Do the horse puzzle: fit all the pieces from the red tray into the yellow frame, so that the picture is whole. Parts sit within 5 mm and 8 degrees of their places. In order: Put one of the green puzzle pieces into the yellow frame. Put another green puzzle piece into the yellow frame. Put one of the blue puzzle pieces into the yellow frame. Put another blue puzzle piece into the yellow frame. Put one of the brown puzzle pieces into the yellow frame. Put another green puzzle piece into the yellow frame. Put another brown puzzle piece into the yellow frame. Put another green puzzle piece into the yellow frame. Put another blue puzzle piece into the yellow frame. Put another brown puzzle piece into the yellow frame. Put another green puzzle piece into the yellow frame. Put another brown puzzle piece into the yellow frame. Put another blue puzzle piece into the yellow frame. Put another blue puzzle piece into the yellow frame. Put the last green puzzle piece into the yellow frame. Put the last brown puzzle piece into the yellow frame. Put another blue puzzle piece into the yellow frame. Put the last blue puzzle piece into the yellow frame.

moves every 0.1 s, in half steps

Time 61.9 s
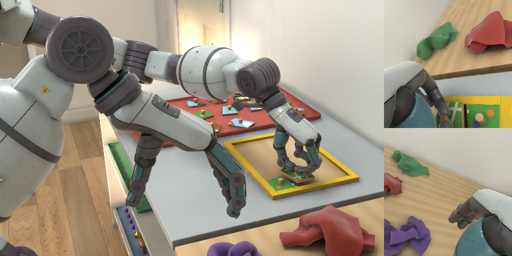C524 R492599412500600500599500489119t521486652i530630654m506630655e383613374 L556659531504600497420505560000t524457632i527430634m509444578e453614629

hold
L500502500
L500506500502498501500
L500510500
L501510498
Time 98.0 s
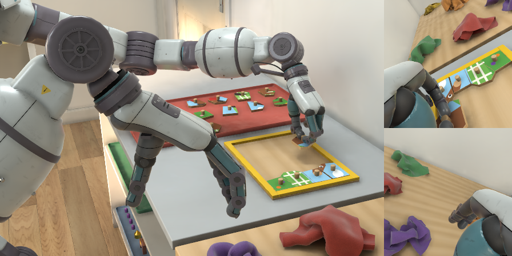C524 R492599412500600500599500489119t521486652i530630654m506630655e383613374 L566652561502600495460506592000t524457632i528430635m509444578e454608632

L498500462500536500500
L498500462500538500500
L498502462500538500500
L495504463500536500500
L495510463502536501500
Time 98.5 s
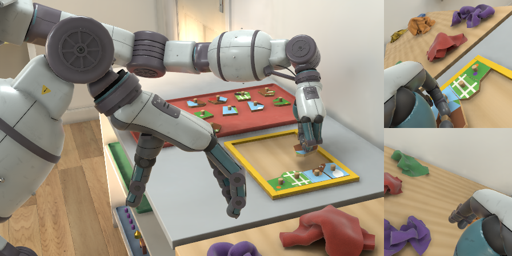C524 R492599412500600500599500489119t521486652i530630654m506630655e383613374 L565653551501600494494506600000t524457632i528430635m509444578e462606619

L498514467502534501500
L498522474500524500500
L500528484500514500500
L498520495502506501500
hold
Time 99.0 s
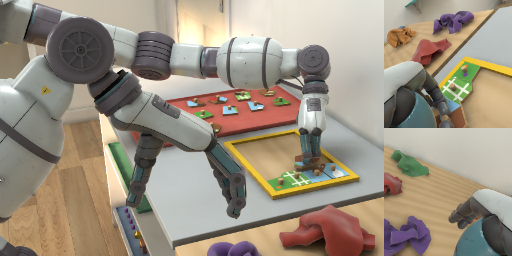C524 R492599412500600500599500489119t521486652i530630654m506630655e383613374 L565658546500600494510506599000t524457632i528430635m509444578e467604607

hold
L500500500500500500500
hold
hold
L500504500503500499500e499494506
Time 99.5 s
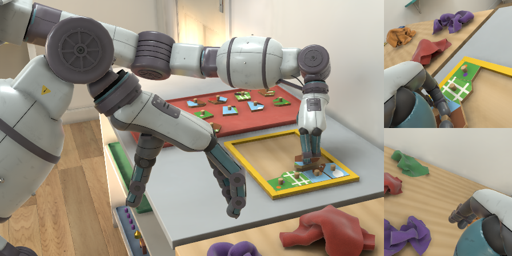C524 R492599412500600500599500489119t521486652i530630654m506630655e383613374 L565658546500600494510506599000t524457632i528430635m509444578e467603607

L498508499504498500500
L498510499
L499512497
L501512498
L501510498
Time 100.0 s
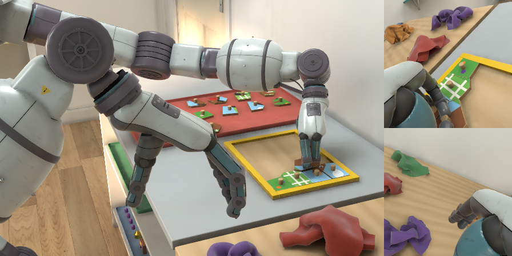C524 R492599412500600500599500489119t521486652i530630654m506630655e383613374 L565661546499600496510504599000t524457632i528430635m509444578e467603607

L502508496
L503504495
L503502495
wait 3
Lt501496498i500504498
Lt500501500i500501500
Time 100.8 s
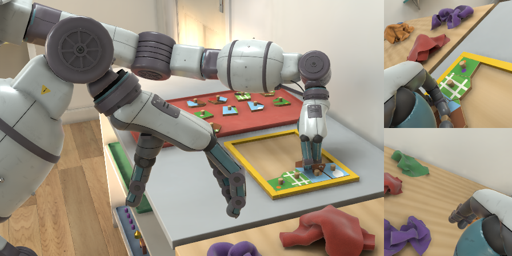C524 R492599412500600500599500489119t521486652i530630654m506630655e383613374 L565662545500600496510504599000t524457632i528430635m509444578e467603606

L500502500500498500500i500499500
L502500501
L502496501t501500500i500498500
L500492500t500501500
L500482500t500505500i499495500m500500501
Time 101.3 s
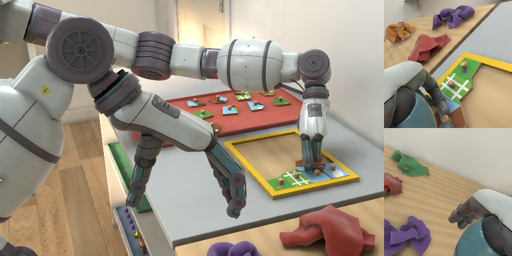C524 R492599412500600500599500489119t521486652i530630654m506630655e383613374 L565661545500600496509504600003t524460633i528428635m509444578e467603606

L497474501t500507500i499491500m500501506
L490464506500504500500t500505500i498493500m500501507
L473464515500510500500t500501501m500500507
L451472528500520500500t500498501m499500507
L426486539500528500500m499500506
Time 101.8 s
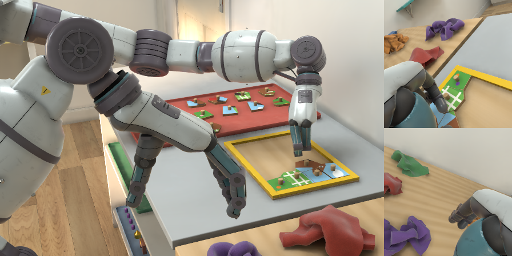C524 R492599412500600500599500489119t521486652i530630654m506630655e383613374 L560653548500600496517504599011t524464633i526420635m509445587e465603614

L413496546500532500500m500501506e464518574
L409500548499534502500m500500502e463514571
L408500550500536504500m500500502e463514564
L407502549500536504500m500500501e462514561
L408502547501536503500e460510560
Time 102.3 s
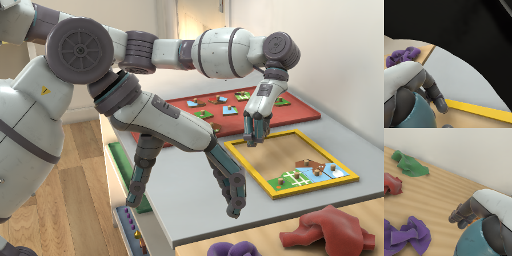C524 R492599412500600500599500489119t521486652i530630654m506630655e383613374 L533652562500600497549503587010t524463633i526420635m508445593e454608634

L408502547501536503500e459506557
L407500549500536504500
L407500549500534504500
L408502547500534504500
L409502548501536503500e458490555
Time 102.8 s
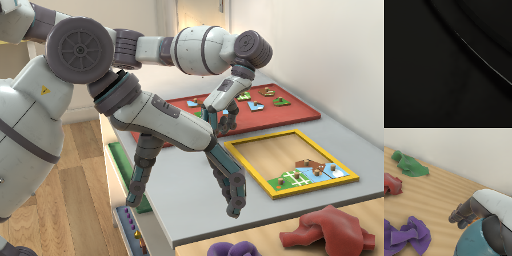C524 R492599412500600500599500489119t521486652i530630654m506630655e383613374 L510652574499600497572502569010t524463633i526420635m509445593e442609650

L407502549501536503500e463466564
L407502549500536504500e461464563
L407500549500536504500e458472555
L408500547501534503500e460458556
L409502548501534503500e456458556
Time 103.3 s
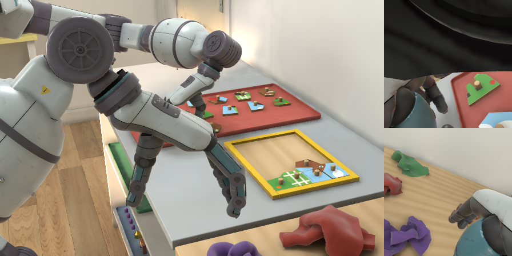C524 R492599412500600500599500489119t521486652i530630654m506630655e383613374 L483652589499600499592502539010t524463633i526420635m509445593e430600667

L412502547501534503500e456470547
L421502539500530504500e459480537
L434502532500524504500
L452506526501518503500
L467508518501514503500
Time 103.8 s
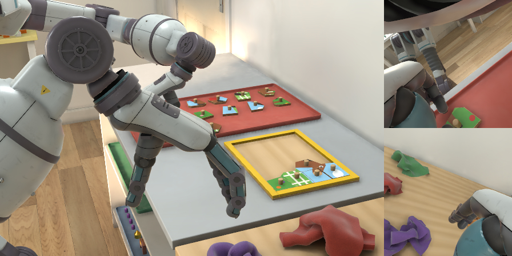C524 R492599412500600500599500489119t521486652i530630654m506630655e383612374 L465653598498600499598503517010t524463633i526420635m509445593e419594677

L484506509
hold
L500500500
hold
L500502500
L500514500
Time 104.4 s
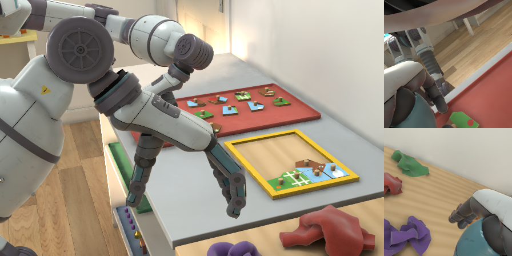C524 R492599412500600500599500489119t521486652i530630654m506630655e383612374 L464654598496600499599504515010t524463633i526420635m509445593e418594678

L500528500
L501534498
L501532498
L500526500
L500518500
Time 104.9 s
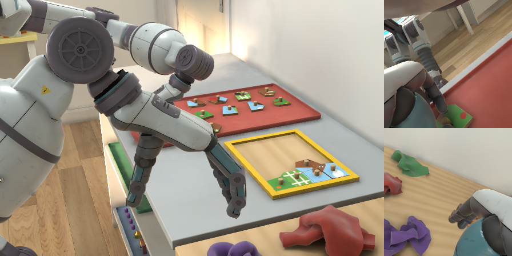C524 R492599412500600500599500489119t521486652i530630654m506630655e383612374 L464661598496600499599504515010t524463633i526420635m509445593e418597676

L500508500
hold
Lt500499500i500501500
Lt500497499i500503499m500500496
Lt501496499i501504499
Lt501493498i501506498m500500496
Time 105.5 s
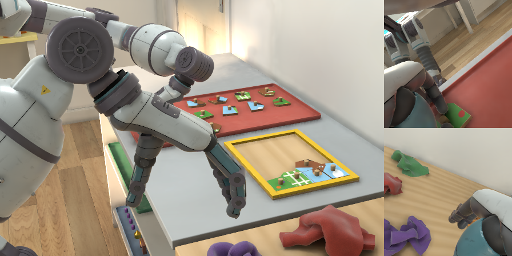C524 R492599412500600500599500489119t521486652i530630654m506630655e383612374 L464663598496600499599504516006t524461632i526423634m509445590e418597676

L500502500500498500500t501492497i501507497m500500496
Li501507498m500500496
Lt500495498m500500496
Lt500498500i500502500m500500496
Lt500500501i500501501m500500496
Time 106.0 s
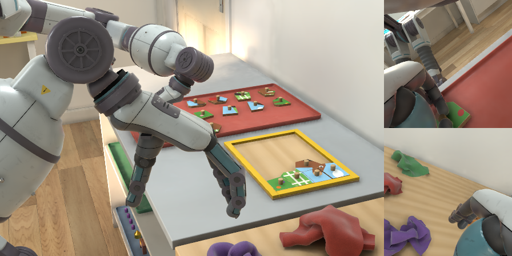C524 R492599412500600500599500489119t521486652i530630654m506630655e383612374 L464663598496600499599504516000t525455631i527427633m509445584e418597677

Lm500500496
Lt500498500i500502500m500500496
Lt500497499i501503499m500499497
L500500500i500502499
L500494500t500497500i500503500
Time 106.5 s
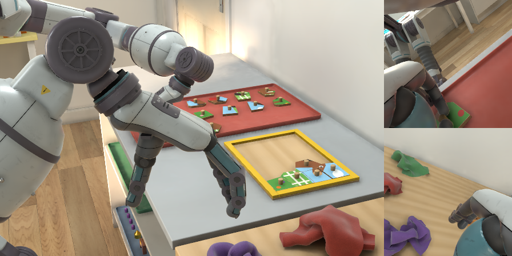C524 R492599412500600500599500489119t521486652i530630654m506630655e383612374 L464663598496600499599504516000t525456632i527428634m509444579e418597677

L500486500
L500476500
L501468498t501496499i501504498
L505466496
L508470493
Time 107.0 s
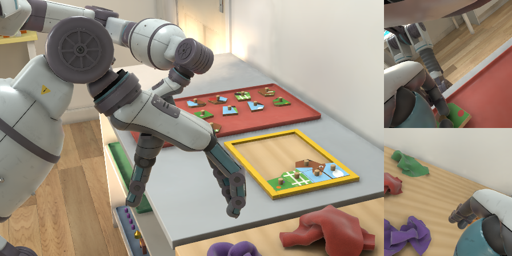C524 R492599412500600500599500489119t521486652i530630654m506630655e383612374 L464656598497600499599503516000t525455633i527428635m509444578e418595677

L506482494
hold
hold
hold
L510496494500490500500e504494500
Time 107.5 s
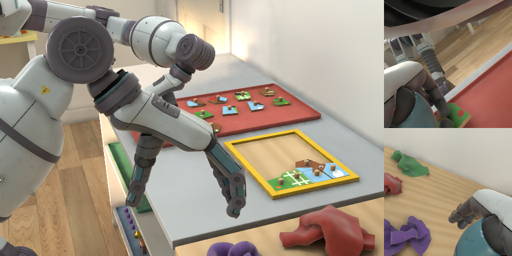C524 R492599412500600500599500489119t521486652i530630654m506630655e383612374 L465654597496600499598504517000t525455633i527428635m509444578e419595676

L519494486500480500500
L527494480500470500500
L530498478500464500500
L533498477501462498500i500505498
L531500476499462497500t501495498i501506497
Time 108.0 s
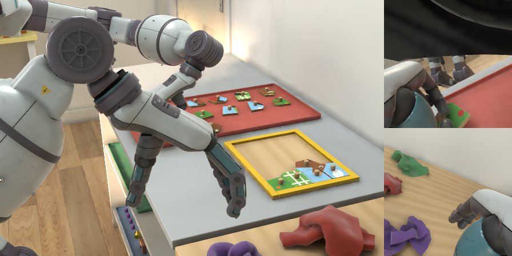C524 R492599412500600500599500489119t521486652i530630654m506630655e383613374 L472652592497600500590503543000t525455633i527428635m509444578e421596675

L531500476498462499500t500494498
L531500476498462499500t500493497i501507496
L534500475499464497500t501492497i502508496
L534500475499464497500i502509495e499496502
L532500474498462499500
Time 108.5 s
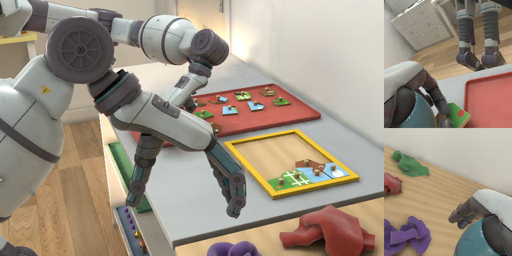C524 R492599412500600500599500489119t521486652i530630654m506630655e383612374 L481653585498600499570502571000t525454633i528428635m509444578e422597674

L531500476499462497500t501492496
L531502476499462497500
L532500474497462496500
L532498474497462496500
L533498477499462497500
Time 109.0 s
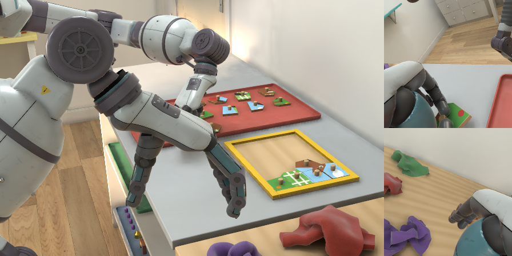C524 R492599412500600500599500489119t521486652i530630654m506630655e383612374 L491652578500600498538502593000t525454632i528428635m509444578e421598674

L533500477498462499500
L531502476498462499500
L531500476499462497500e498496504
L531500476497462496500
L532500474497462496500
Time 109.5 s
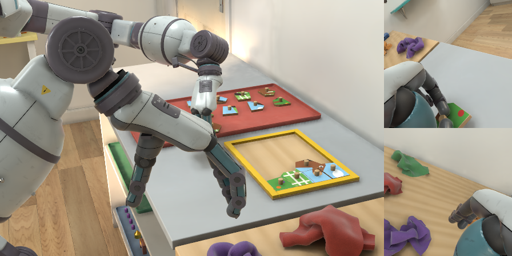C524 R492599412500600500599500489119t521486652i530630654m506630655e383612374 L499652572500600498507502600000t525454632i528428635m509444578e422598673

L532500474499462497500
L531500476499462497500
L531500476499462497500
L532500474499462497500
L532500474498464495500
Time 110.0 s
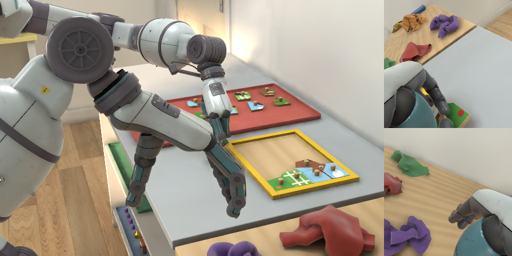C524 R492599412500600500599500489119t521486652i530630654m506630655e383612374 L509653564502600498468502595000t525454632i528428635m509444578e424600671

L531500473498464495500
L532500474499462497500
L532498474499462497500e515508485
L532500474499462497500
L532500474499462497500
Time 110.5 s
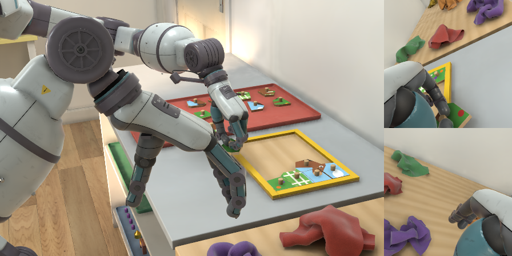C524 R492599412500600500599500489119t521486652i530630654m506630655e383612374 L517653558503600498440503580000t525454632i528428635m509444578e427603667

L531500473499462497500
L531500473500462496500
L531500473500462496500
L532500474501462498500
L532500474501462498500
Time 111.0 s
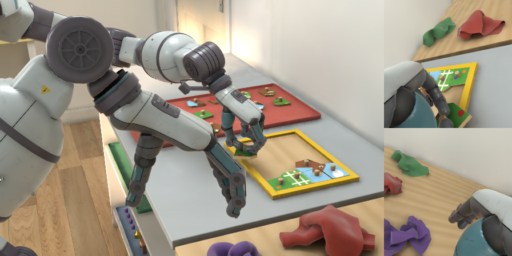C524 R492599412500600500599500489119t521486652i530630654m506630655e383612374 L526653550504600499414504552000t525454632i528428635m509444578e433610658

L532500474500462496500
L532500474500462496500e528524454
L532502474501462498500t502492497i501510495
L532504474501462498500
L531510473501464498500
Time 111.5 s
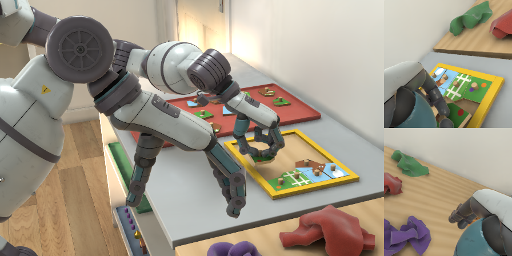C524 R492599412500600500599500489119t521486652i530630654m506630655e383613374 L534653544506600500403506522000t525454633i527428635m509444578e441617645

L529516477501466498500
L520526484502476496500
L511530492502486496500
L504520497
Lt501493497i501508495
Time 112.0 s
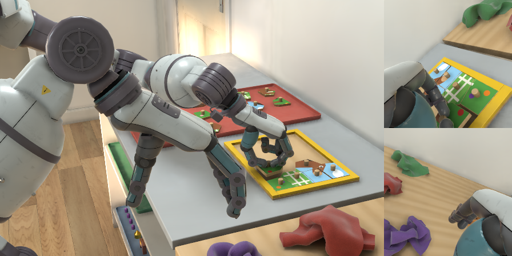C524 R492599412500600500599500489119t521486652i530630654m506630655e383613374 L539659540507600501400507503000t525454633i527428635m509444578e443623635

Lt501496499i501505497
Lt501497499
L500502500
L500504500502502501500i501504498
L500506500502506501500
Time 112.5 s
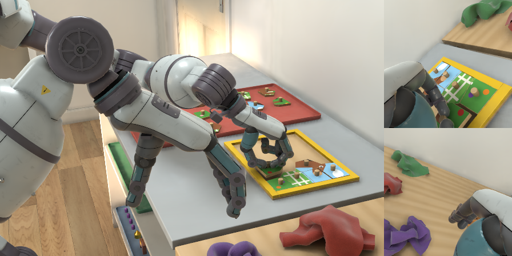C524 R492599412500600500599500489119t521486652i530630654m506630655e383613374 L539659540507600502400507505000t525455633i527428635m509444578e443623635

L500510500
L500512500
L499512497
L500510496
L499508493e504496497
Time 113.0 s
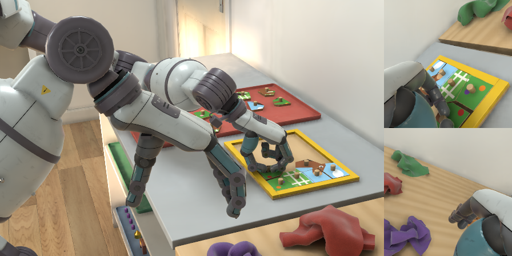C524 R492599412500600500599500489119t521486652i530630654m506630655e383613374 L539662540507600502400507506000t525455633i527428635m509444578e443624635

L499504490e505496496
hold
Li501505497
Lt501495499i501506497
Lt501494498i501507496
Lt501495498i501506497
Lt500499499i500502499
Lt500501500i500499500
hold
Lt500501500i500499500
L500498500t500502500i500499500
L500492500t501504500i500496500
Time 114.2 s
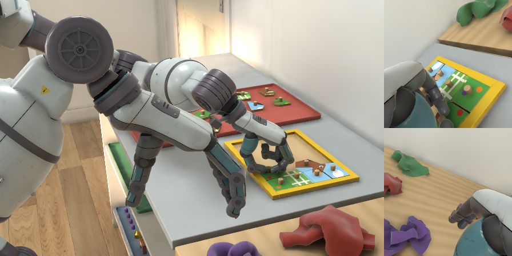C524 R492599412500600500599500489119t521486652i530630654m506630655e383612374 L539662539507600502400507506000t525456632i527427635m509444578e443623635

L500482500t500508501i499493500m500501504
L499474502t500506500i499495500m500500507
L497466510500502500500m500500507
L491462525499506502500m500500508
L477470554501510503500m500500507
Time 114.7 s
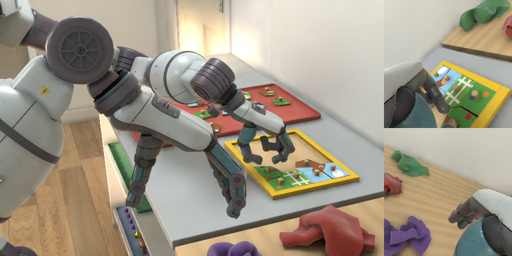C524 R492599412500600500599500489119t521486652i530630654m506630655e383612374 L538656540507600502401507507010t525463633i526421635m509445585e443620638

L466482577501514503500t499500501m500501506e458470584
L459492591499518502500e444464597
L459498596499520502500e434460599
L458500598499520502500e429456596
L459500596498520504500e429450591
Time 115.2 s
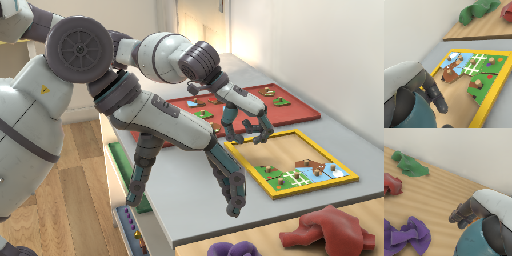C524 R492599412500600500599500489119t521486652i530630654m506630655e383612374 L529652562506600501403506522009t524463633i526421635m509446592e429611662

L456502597498520504500e428444586
L458500598498520504500e426438580
L458500598498520504500e425432573
L458500598499520502500
L459500596499520502500
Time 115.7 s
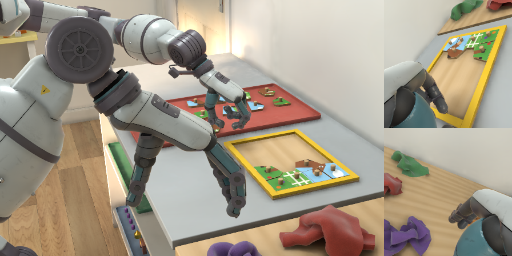C524 R492599412500600500599500489119t521486652i530630654m506630655e383613374 L516652590505600500409504542009t524463633i526421635m509446592e409594683

L459502591498518504500
L465500584498516504500
L470502570499514502500
L478506552499510502500
L485508535499506502500
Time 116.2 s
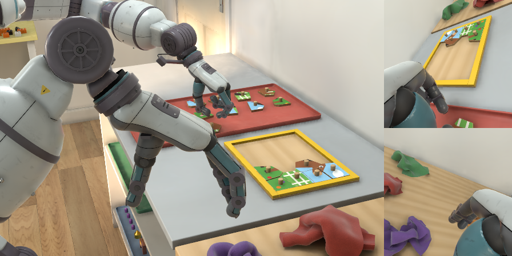C524 R492599412500600500599500489119t521486652i530630654m506630655e383613374 L507653610503600498416504554009t524463633i526421635m509446592e394578692

L494506519
hold
hold
L500500500
L500502500
L497516501
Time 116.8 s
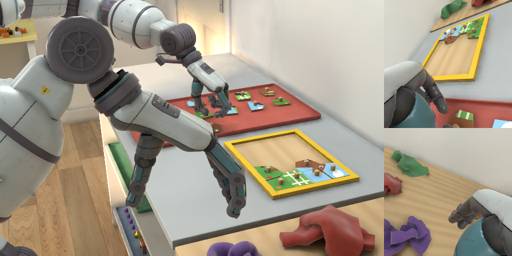C524 R492599412500600500599500489119t521486652i530630654m506630655e383613374 L506654612503600498416503555009t524463633i526421635m509446592e393577693

L497530501501502503500
L497536501
L500534500500500500500
L500526500
L500518500
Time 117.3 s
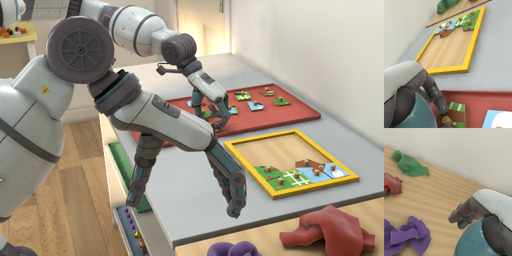C524 R492599412500600500599500489119t521486652i530630654m506630655e383613374 L506662612502600498417502555009t524463633i526421635m509446592e394580692

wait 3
Lt500497500i500503500
Lt500496500i500504500
Li500504500
Lt500497500i500504500
Lt500497500i500504500
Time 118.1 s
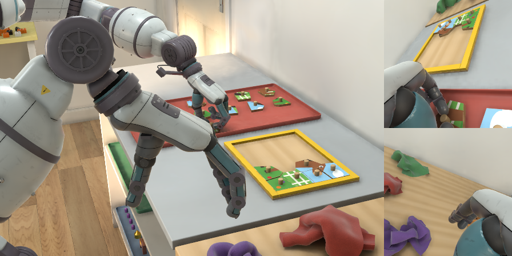C524 R492599412500600500599500489119t521486652i530630654m506630655e383613374 L506663612502600498417503555002t524459633i527426635m509446592e394580692

Li500504500
Lt500497500i500501500
L500502500t500501500
Lt501498498i501503498m500500499
Lt501494497i501507497m500500496
L500496500t501491496i501509496
L500486500t501492497i501507497m500500496
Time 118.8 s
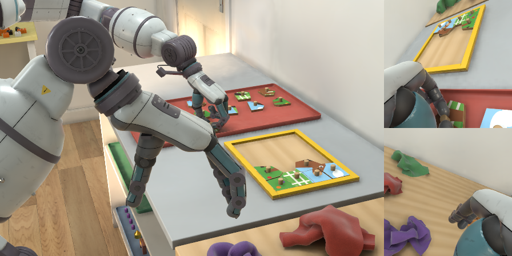C524 R492599412500600500599500489119t521486652i530630654m506630655e383613374 L506662612502600498417502555000t524456632i527429634m509446589e394580692

L500474500t501491497i501508497m500500496
L501468498m500500496
L503466495m500500496
L508468490m500500496
L506480494
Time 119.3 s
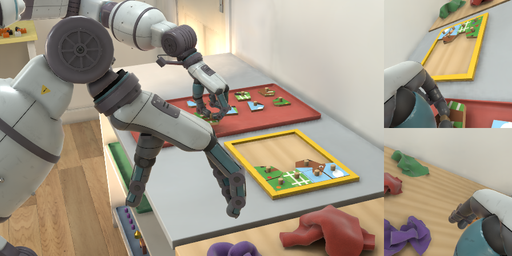C524 R492599412500600500599500489119t521486652i530630654m506630655e383613374 L507654611502600498417503555000t524456633i527429635m509446583e394578693

L502494496m500500496
hold
hold
L509494487500498500500m500498499
L520490472
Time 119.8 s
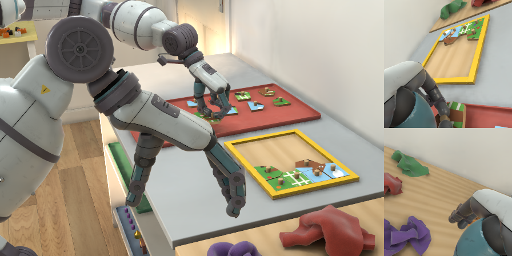C524 R492599412500600500599500489119t521486652i530630654m506630655e383613374 L508653609502600498416503555000t524456633i527429635m509445579e395579692

L535494453e541534479
L545498438501498498500
L553500424
L556500419499498497500
L558500415499496497500
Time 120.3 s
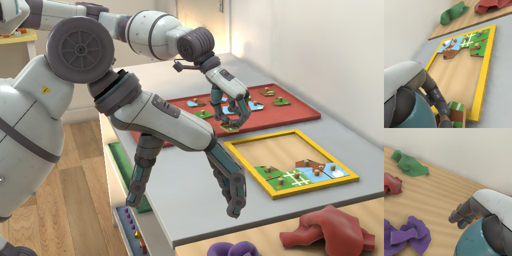C524 R492599412500600500599500489119t521486652i530630654m506630655e383612374 L521653591503600498416504553000t524456633i527429635m509444579e410593683

L560500416
L558500415
L560500416499498497500
L560500416499496497500e570534431
L557500417e566528429
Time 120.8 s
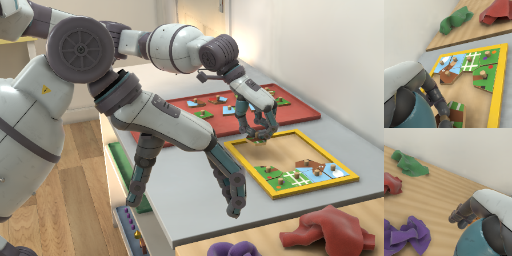C524 R492599412500600500599500489119t521486652i530630654m506630655e383613374 L536653570503600498414504551000t524456633i527429635m509444579e429606665

L557500417499498497500e563524427
L555502421500498496500
L547512435
L536522447501498498500
L522528469
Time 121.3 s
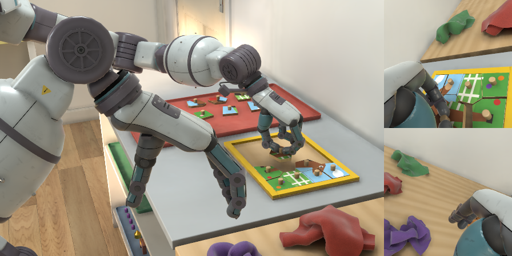C524 R492599412500600500599500489119t521486652i530630654m506630655e383612374 L550656550504600498414505550000t524456633i527429635m509444579e443611646

L509528487499498497500
L503518499
hold
L500500500
L500502500
hold
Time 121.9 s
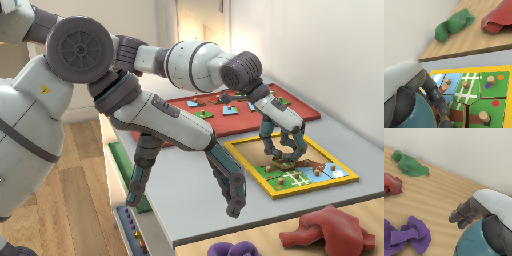C524 R492599412500600500599500489119t521486652i530630654m506630655e383613374 L551659549505600498413506549000t524456633i527429635m509444579e444613644

hold
L499504502
L500506500498498499500
L500510500
L500512500
